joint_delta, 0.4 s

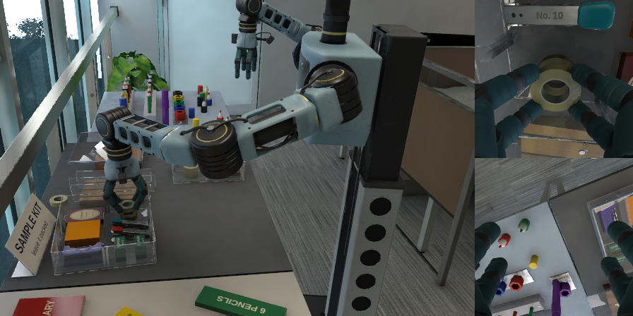R joints 118 107 -89 135 105 -115 -49, 271 -389 1061, 0 0 -100, 17 98 0, 90, tips 19 -53 131, 19 53 131, -19 53 131, -19 -53 131. L joints 68 28 -74 69 -106 91 55, 550 168 844, -7 -2 -100, 96 28 -7, 24, tips 19 21 130, 19 -19 130, -19 -18 130, -19 21 130. Torso joints 683. Base. Camera 253 1159 1451, 2 -91 -42, -100 -4 4

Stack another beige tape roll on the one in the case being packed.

Rt500500500m500500500r500499500 L488501496496494480492485t499492498i501512496m501512496r501488496 B500500500
